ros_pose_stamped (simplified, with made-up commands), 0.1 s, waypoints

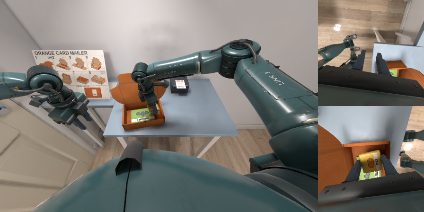R 469 -60 97, 3 -19 -98, -99 -15 0, 54. L 398 235 142, -1 0 -100, 94 -34 -1, 30. Base. Head -11 49. Camera 106 -15 517, 65 -13 -75, -20 -98 0
right_pose: {position: {x: 0.4691, y: -0.0601, z: 0.0967}, orientation: {x: 0.755, y: -0.649, z: 0.075, w: 0.063}}
right_gripper: {position: 0.0544}
left_pose: {position: {x: 0.3982, y: 0.2348, z: 0.1421}, orientation: {x: -0.818, y: -0.576, z: 0.003, w: 0.005}}
left_gripper: {position: 0.0301}
base: {forward: 0.0000, left: 0.0000, turn_left: 0.000}
head: {pan: -0.199, tilt: 0.849}

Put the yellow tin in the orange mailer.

right_pose: {position: {x: 0.4794, y: -0.0161, z: 0.0899}, orientation: {x: 0.734, y: -0.672, z: 0.074, w: 0.060}}
right_gripper: {position: 0.0515}
left_pose: {position: {x: 0.3982, y: 0.2348, z: 0.1420}, orientation: {x: -0.817, y: -0.576, z: 0.003, w: 0.005}}
base: {forward: -0.0001, left: 0.0000, turn_left: 0.000}
head: {pan: -0.202, tilt: 0.847}
